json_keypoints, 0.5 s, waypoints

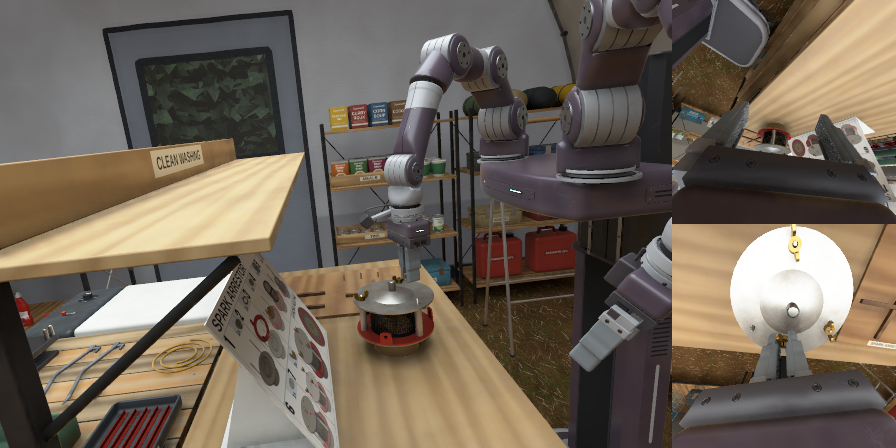R 388 84 948, 0 -1 -100, 31 -95 1, 13. L 212 437 968, 24 -43 -87, 86 50 -1, 94. Base. Camera 554 886 1271, -2 -97 -23, -99 5 -10
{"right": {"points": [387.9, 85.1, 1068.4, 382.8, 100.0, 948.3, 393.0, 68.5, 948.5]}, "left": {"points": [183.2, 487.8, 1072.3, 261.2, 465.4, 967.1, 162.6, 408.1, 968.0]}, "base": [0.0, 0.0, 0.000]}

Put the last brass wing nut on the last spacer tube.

{"right": {"points": [377.0, 129.2, 1062.0, 372.5, 137.9, 942.0, 382.7, 120.6, 942.0]}, "left": {"points": [183.1, 487.7, 1072.3, 261.1, 465.3, 967.2, 162.6, 408.0, 968.1]}, "base": [0.1, -0.1, 0.000]}
